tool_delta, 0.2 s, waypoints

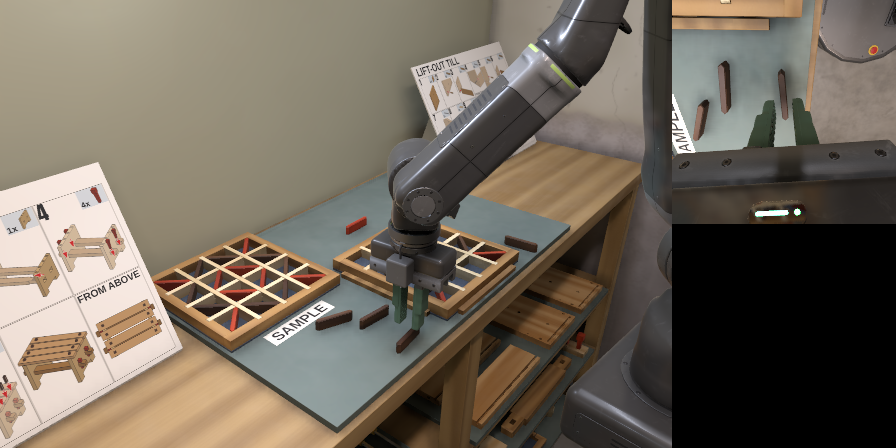R 100 514 706, 0 100 0, 81 0 -59, 18. Base. Camera 575, -1 46 89, 100 1 0

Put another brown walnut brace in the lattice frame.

R501501508500500500500
